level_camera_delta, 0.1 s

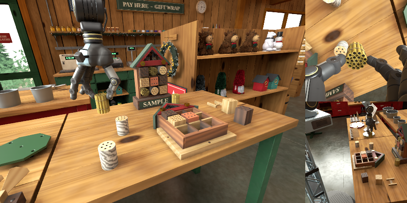R -202 138 511, -3 100 2, -98 -4 18, 43, tips 0 -34 175, 30 95 176, 0 32 177, -30 102 174. Base. Camera 325, -2 33 94, 100 5 0

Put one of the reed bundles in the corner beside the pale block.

R567502484499485498486t500523493i500500500m500465487r500507496 B500500500
